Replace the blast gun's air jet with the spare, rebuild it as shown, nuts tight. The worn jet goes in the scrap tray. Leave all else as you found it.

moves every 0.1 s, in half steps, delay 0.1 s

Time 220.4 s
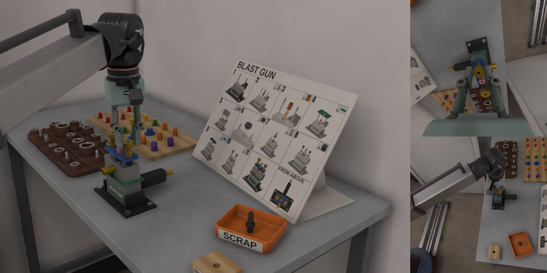C521 R458586468500600500406500466025e449533445

R500500500500558500500
hold
R500500500500496500500
R500500500500450500500
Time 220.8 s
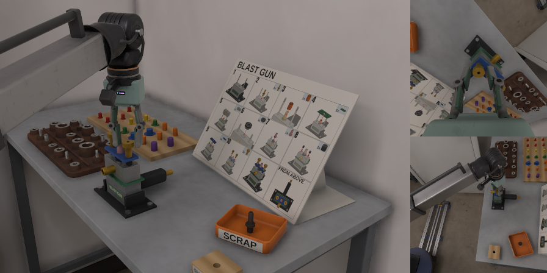C521 R458586468500600500401500512035e449533445

R500500500500402500500
R500500500500366500500
R500500500500352500500
R500500500500346500500
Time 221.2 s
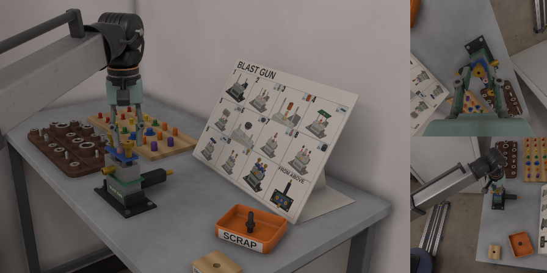C521 R458586468500600500405500470035e449533445

R500500500500346500500
R500500500500346500500
R500500500500346500500
R500500500500346500500
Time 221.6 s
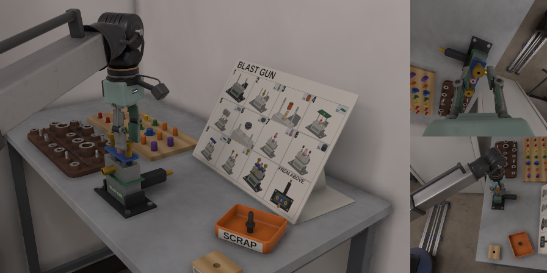C521 R458586468500600500463500407035e449533445

R500500500500346500500
R500500500500346500500
R500500500500346500500
R500500500500346500500
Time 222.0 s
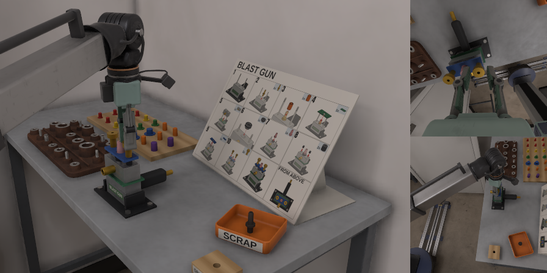C521 R458586468500600500539500408035e449533445

R500500500498346499500
R500500500498346499500
R500500500500346500500
R500500500500346500500
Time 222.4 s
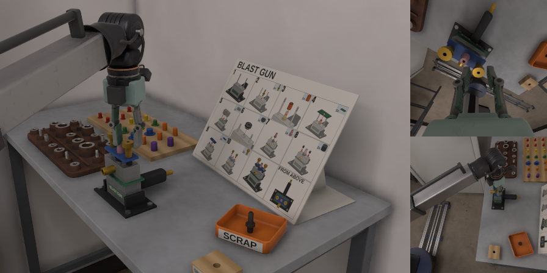C521 R458586468500600500599500483035e449533445

R500500500500346500500
R500500500500346500500
R500500500500344500500
R500500500500344500500
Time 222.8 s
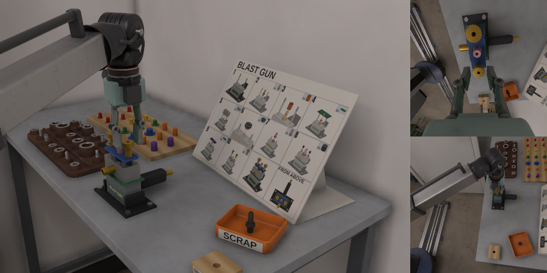C521 R458586468500600500575500566035e449533445

R500500500500346500500
R500500500500346500500
R500500500500354500500
R500500500500396500500
